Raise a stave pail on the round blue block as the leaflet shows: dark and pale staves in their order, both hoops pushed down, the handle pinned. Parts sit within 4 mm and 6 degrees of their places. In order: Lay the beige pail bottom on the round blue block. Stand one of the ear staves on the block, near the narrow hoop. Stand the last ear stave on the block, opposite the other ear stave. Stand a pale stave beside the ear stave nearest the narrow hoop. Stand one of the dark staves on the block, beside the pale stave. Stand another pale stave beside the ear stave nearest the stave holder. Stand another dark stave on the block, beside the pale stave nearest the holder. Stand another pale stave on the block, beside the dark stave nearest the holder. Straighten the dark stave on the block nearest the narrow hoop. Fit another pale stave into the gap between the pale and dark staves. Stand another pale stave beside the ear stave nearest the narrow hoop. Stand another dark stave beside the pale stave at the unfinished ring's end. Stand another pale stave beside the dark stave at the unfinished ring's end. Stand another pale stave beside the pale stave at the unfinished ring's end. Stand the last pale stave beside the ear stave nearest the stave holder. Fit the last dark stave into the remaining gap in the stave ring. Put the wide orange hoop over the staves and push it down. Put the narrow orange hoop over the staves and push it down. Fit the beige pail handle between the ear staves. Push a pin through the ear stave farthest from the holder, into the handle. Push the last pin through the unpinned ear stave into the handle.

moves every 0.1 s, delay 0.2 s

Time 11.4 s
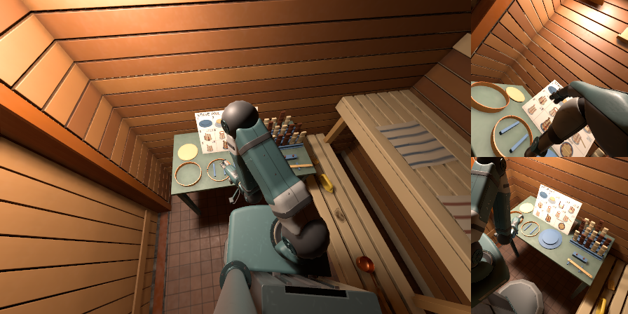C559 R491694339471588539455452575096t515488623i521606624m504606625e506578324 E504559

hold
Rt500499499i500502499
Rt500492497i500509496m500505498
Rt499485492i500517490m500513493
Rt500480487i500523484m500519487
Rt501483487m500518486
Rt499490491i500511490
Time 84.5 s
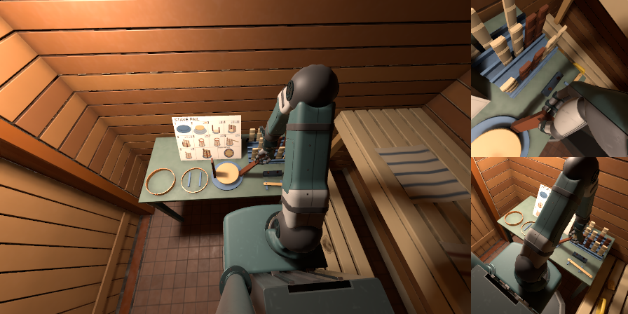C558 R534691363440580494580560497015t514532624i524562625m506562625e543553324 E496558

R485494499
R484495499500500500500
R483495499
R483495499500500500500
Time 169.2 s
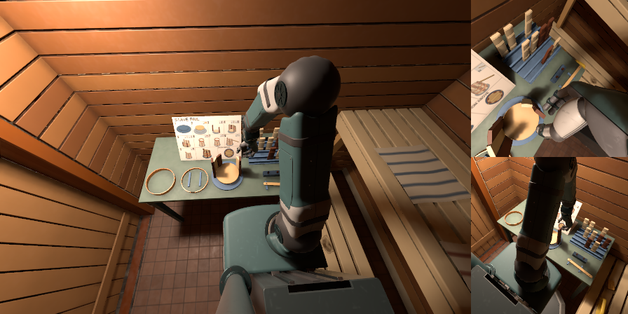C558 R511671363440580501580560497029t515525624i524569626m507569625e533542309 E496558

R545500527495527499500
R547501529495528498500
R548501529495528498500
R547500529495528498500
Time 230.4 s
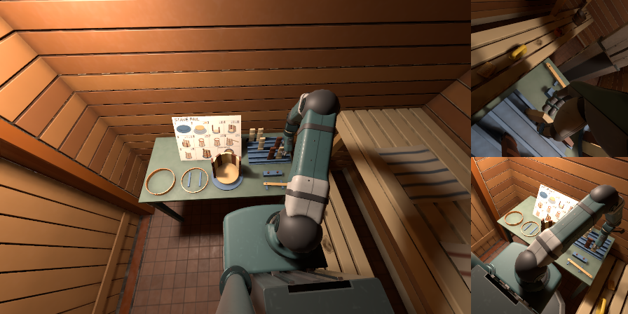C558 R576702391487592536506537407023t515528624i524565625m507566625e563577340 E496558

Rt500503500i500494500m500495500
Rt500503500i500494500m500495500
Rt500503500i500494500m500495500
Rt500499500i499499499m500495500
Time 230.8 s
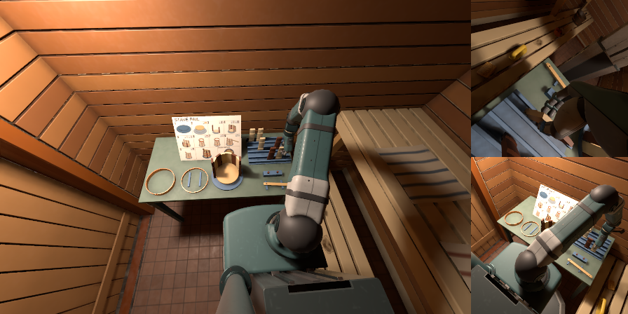C558 R576702391487592536506537407014t515531624i524559626m507561625e563577340 E496558

Rm500495500
Rt500505499i499496499m500499499
Rt501511498i499493499m499499499
Rt501516496i499492498m499497498
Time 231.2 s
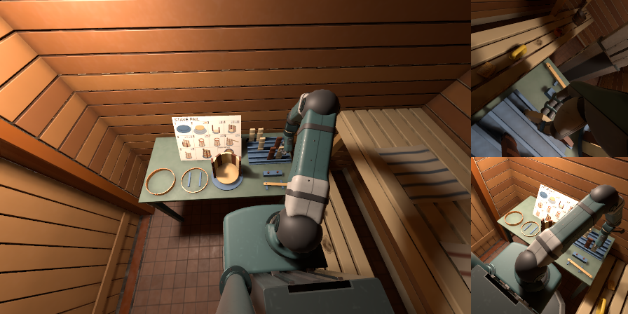C558 R576702391487592536506537407012t515530624i524556625m507556626e563577340 E496558

Ri498492497m499496498
Ri498491497m500495498
hold
hold
R500493500
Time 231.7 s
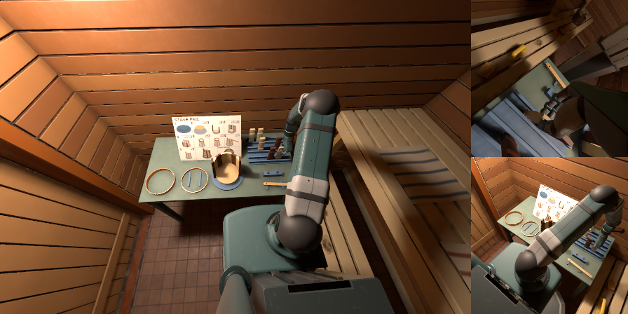C558 R576701391487592536506537407008t515532624i524555626m506556625e563577340 E496558

R500484499
R501474496
R501467491500501500500
R501459489
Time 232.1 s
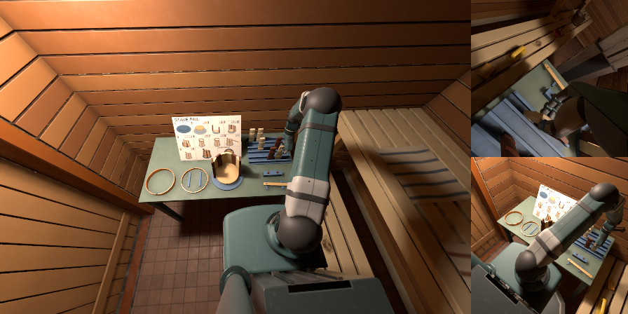C558 R576697390487592536506537407008t515532624i524555626m506556625e562575338 E496558

R501452489500501500500
R501445493500500500500
R498442497500498501500
R491446497501490502500
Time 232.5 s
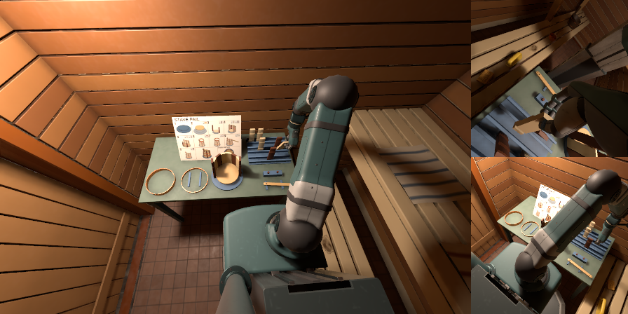C558 R576678386488592537505537407007t514534624i524554626m506556625e561562330 E496558

R483456494502480504500
R474473491503469507500
R467489489504461508500
R464498488505458508500
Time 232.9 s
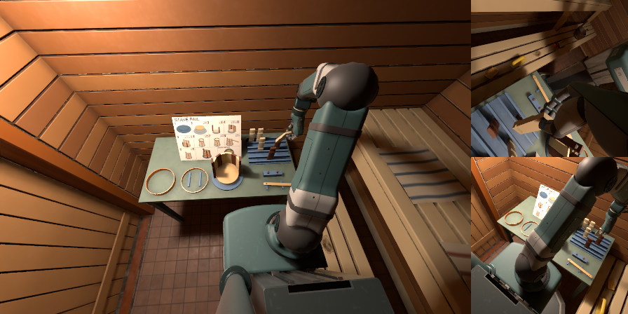C558 R570656384476590535523541412007t514534624i524554626m506556625e557549319 E496558

R464500488505457508500t503512497i498491497
R464500489505456508500
R464501489504455507500
R463501490504455507500
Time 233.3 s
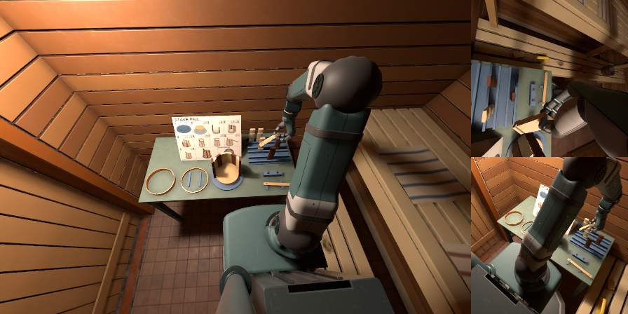C558 R553655378447584516565552445007t514533624i524554626m506556625e551543312 E496558

R462500490504454506500
R462500490504454506500
R462500490503453506500
R461500490503452505500
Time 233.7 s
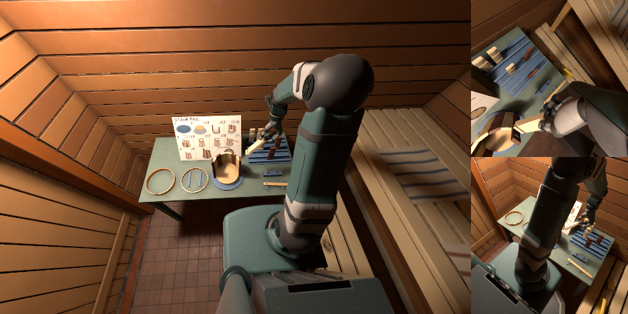C558 R535655372440578480579561501007t515533624i524554626m506556625e545541309 E496558

R459500490503451505500
R459499489503450505500
R458499489503450504500
R458500488503450504500
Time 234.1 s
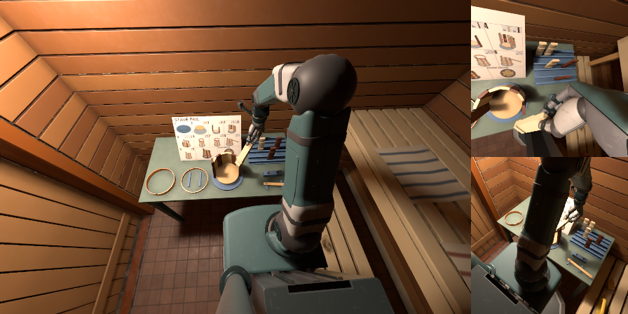C558 R515655365468575443546565560007t515533624i524554626m507556625e536541307 E496558

R457500487503448504500
R457499485503448503500
R458499483503449503500
R458500482503448502500
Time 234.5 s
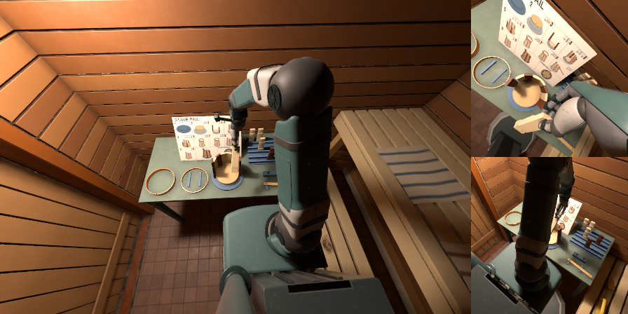C558 R500655359507577437493564577007t515533624i524554626m507556625e529541306 E496558

R458500481503448502500
R458499480503448502500t504513496i497490496m500496499
R459499479503448502500
R460500478503448501500
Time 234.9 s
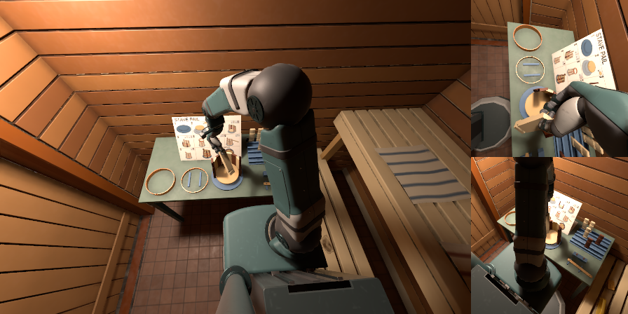C558 R483655352546580463438559551007t515533624i524554626m507556625e520541302 E496558

R462501477504449501500
R463509478504451501500
R466519479504455501500
R472535483503465501500
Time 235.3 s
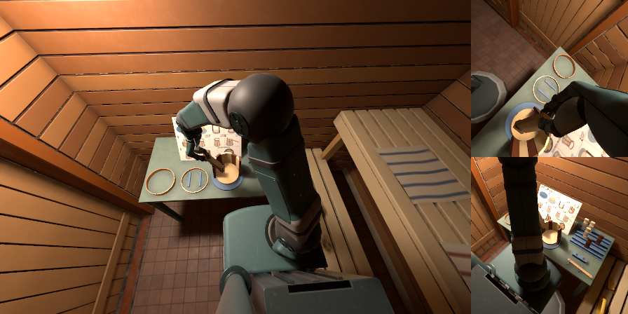C558 R466655344556582510418557493007t515533624i523554626m507556625e512542296 E496558

R480548487502477500500
R488557492501487500500
R493560496
R495557497500499501500
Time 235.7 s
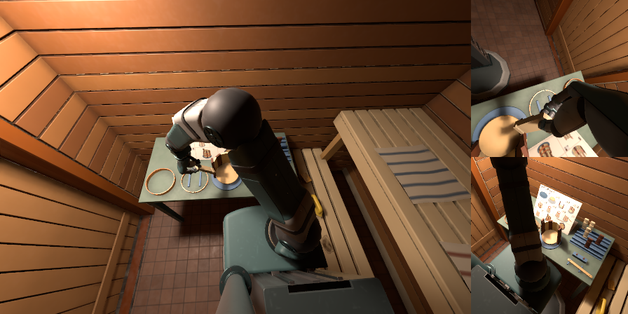C558 R455672338544581538429558459007t515533624i523554626m507556625e502548297 E496558

R496551497
R498538498501499501500
R499523499
R500510499
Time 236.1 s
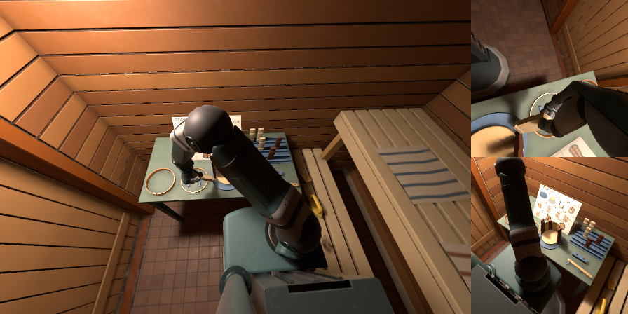C558 R453696337543581539431558457007t515533624i523554626m507556625e490562303 E496558

hold
R500500500
hold
R501500501500501500500
R504502504500504501500
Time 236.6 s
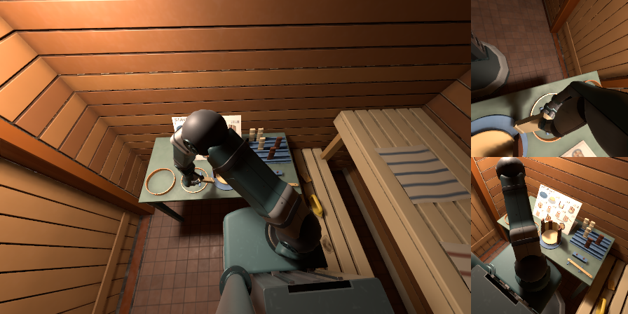C558 R453700337542581540430557457007t515533624i523554626m507556625e487566305 E496558

R506504507500506501500
R506505507500506501500
R505506505500504501500
R504506503500502501500
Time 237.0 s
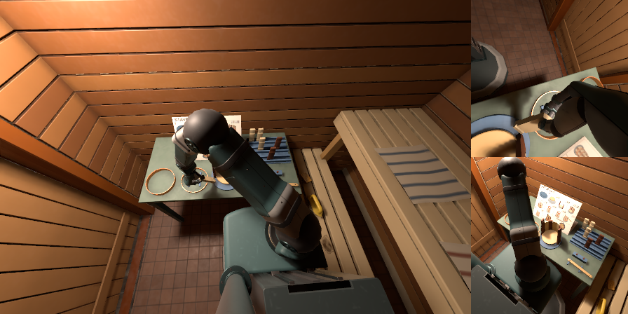C558 R454701338544582538428557460007t515533624i523554626m507556625e487566306 E496558

R503505502t502509497i499492497m499498499
R502502501500501500500t501503499i500497499m500499499
Rt500499500i500501500m500501500
R500500500t500497500i499504500m500503500
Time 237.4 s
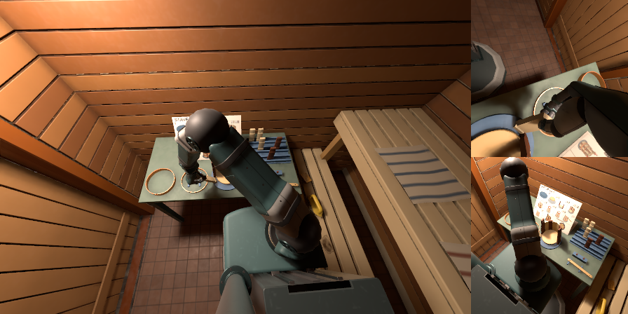C558 R456704340545582536426556464007t515533624i524554626m506556625e487568308 E496558

Rt500495500i499506500m500505500
Rt500495500i501513500m500507500
Rt500499500i500507500m500505500
Rt500502500i500503499m500502500
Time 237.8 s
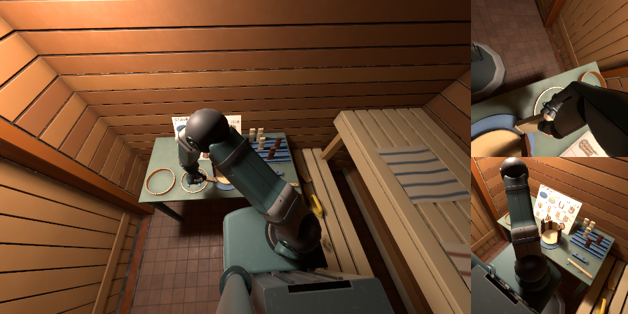C558 R456704340545582536426556464015t515529624i523558626m507560625e487568308 E496558

R501499500
R504498502
R507497504
R510496506
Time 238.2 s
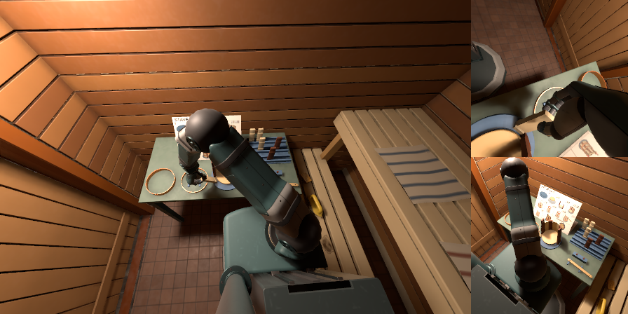C558 R456704340545582536426556464019t515530624i523563625m507563625e488567308 E496558

R512495508
R514495508500500500500
R515495508
R515496509500500500500
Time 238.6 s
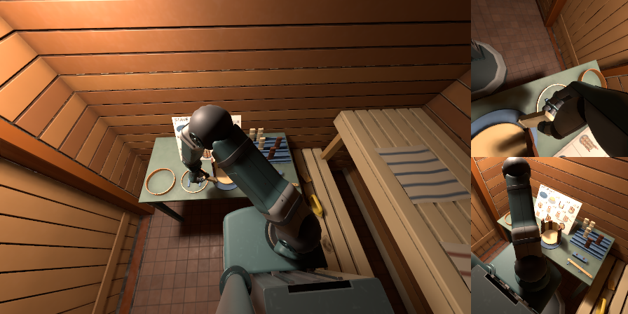C558 R460702343545582536426557464018t515530624i523563625m507563625e490566309 E496558

R515497508
R514498508500500500500
R513499507
R511500506500500499500
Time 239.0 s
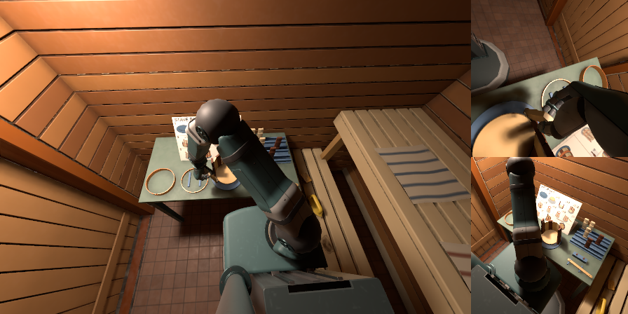C558 R466700346545581536426557465018t515530624i523563625m507563625e494564311 E496558

R509500505t500495500i501505500m500505500
R505500503
R502500501m500505500
hold
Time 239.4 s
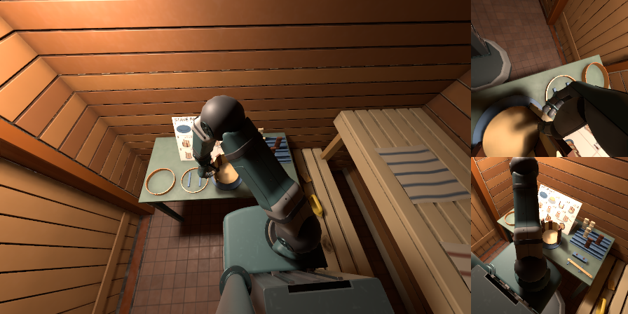C558 R471700349546581536426558465022t515528625i524565625m507565625e496563313 E496558

hold
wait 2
R500493500
R500484499
R502472498
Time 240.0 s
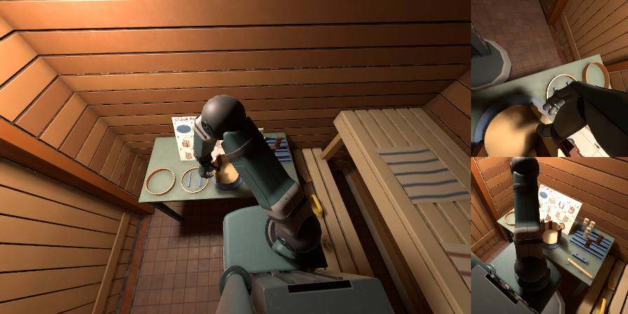C558 R471700349546581536426558465028t515525624i524568625m507569625e496563314 E496558

R503461497
R503453498500502500500
R504452501499506500500t500499500i500501500
R510465507498519500500
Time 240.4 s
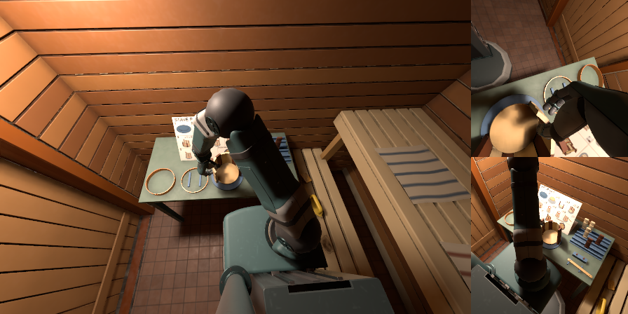C558 R472686348546581537426557465028t515525624i524568625m507569625e504551306 E496558

R518480513496533500500
R525492518495545500500
R530498520495552500500
R532500520495554500500
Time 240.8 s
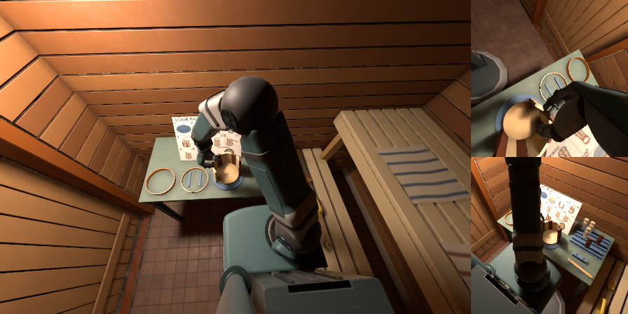C558 R477673350553582521419556485029t515525624i524569625m507569625e510547304 E496558

R533500520496555500500
R534500519496555499500
R534500518496555499500
R535501517497555499500
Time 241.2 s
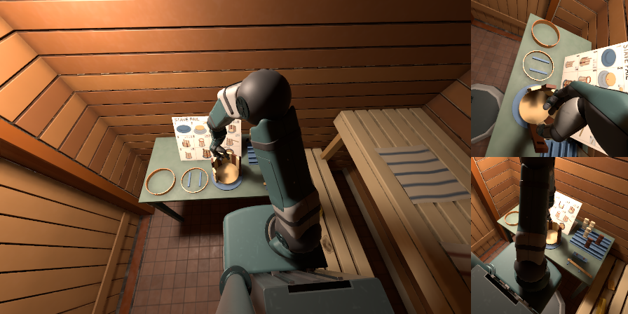C558 R490673357549582470432557546030t515524624i524569625m507569625e517548311 E496558

R535501516497555498500
R536500515497554498500
R535500514497554497500
R534500513497553497500
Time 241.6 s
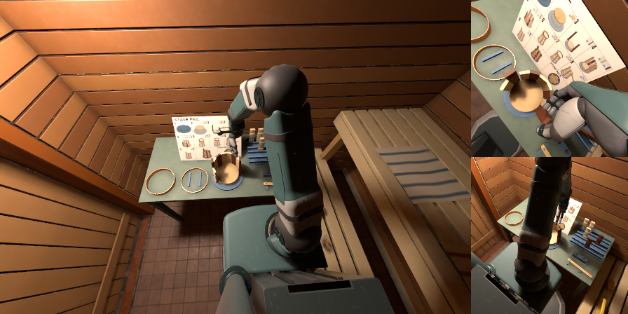C558 R504673364509578439489562578030t515524624i524569625m507569625e526549317 E496558

R534500512497552496500
R533500512497551496500
R532500511497551495500
R531500510497550495500
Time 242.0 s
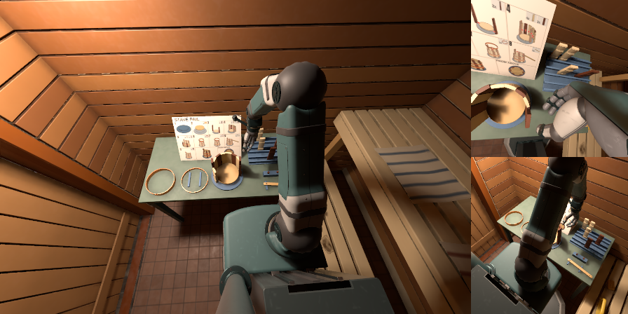C558 R518673370464576446551564557030t515524624i524569625m507569625e535549319 E496558

R530500510497550494500
R528500510497549494500
R528500510496548493500
R527499510496547493500
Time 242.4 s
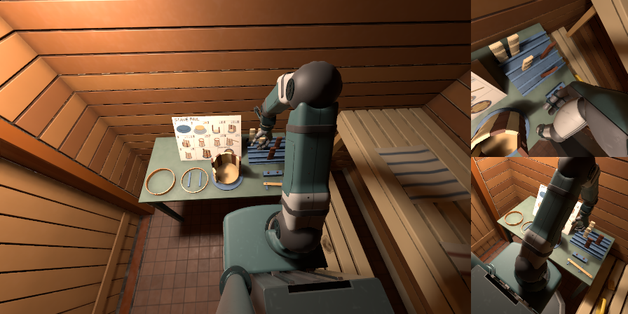C558 R532673376441578482580561501030t515524624i524569625m507569625e542550321 E496558

R526499511496546492500
R526499512496546492500
R526501512495545491500
R525509512495544491500
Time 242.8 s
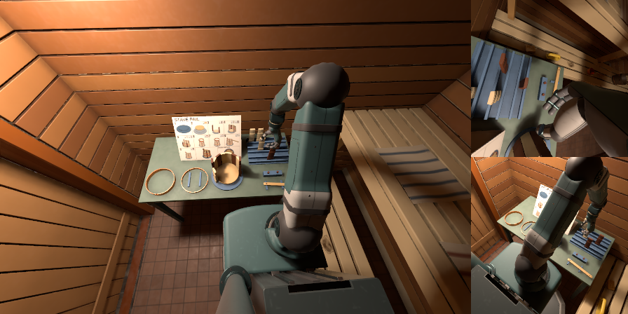C558 R545673382450585518565551443030t515524624i524569625m507569625e547551323 E496558

R523519512496540491500
R516532510497530493500
R510541506498519495500
R504535503499510498500
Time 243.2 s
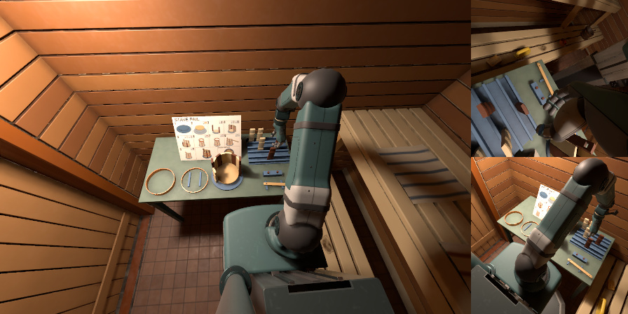C558 R557677388481591536521539411030t515524624i524569625m507569625e551558329 E496558

R501522501500503499500
R500511500
hold
hold
